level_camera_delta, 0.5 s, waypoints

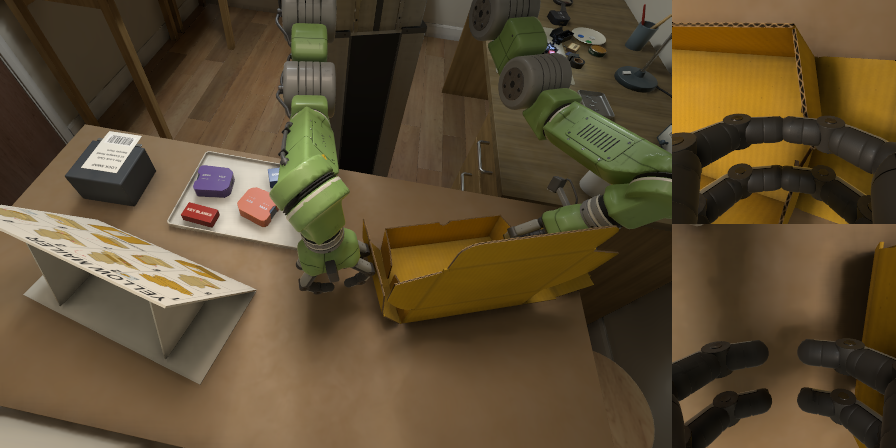R 36 577 279, 20 98 4, 96 -20 17, 17, tips 18 -17 131, 18 16 131, -18 16 131, -18 -17 130. L 383 581 351, -38 91 13, 91 34 24, 0, tips 19 4 129, 18 -6 129, -18 -6 129, -18 4 129. Base. Camera 642, 5 82 56, 100 -6 0

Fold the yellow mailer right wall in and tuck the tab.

R593488516503500479501t500500500i500500500m500500500r500500500 L500508502500500501501t500489492i500520486m500519487r500482488 B500500500
